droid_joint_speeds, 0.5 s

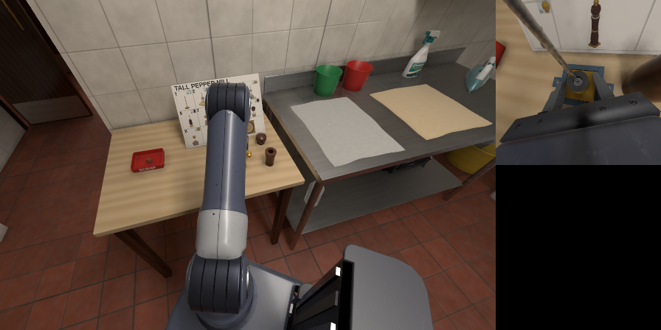R joints 72 62 80 88 29 60, 349 -547 36, 62 -36 -70, -50 -87 0, 54. Torso joints 522. Camera -32 78 745, 23 -62 -75, -93 -35 0

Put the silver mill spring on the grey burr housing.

[0.31, -0.21, 0.25, -0.16, 0.18, -0.10, 0.75, 0.000]
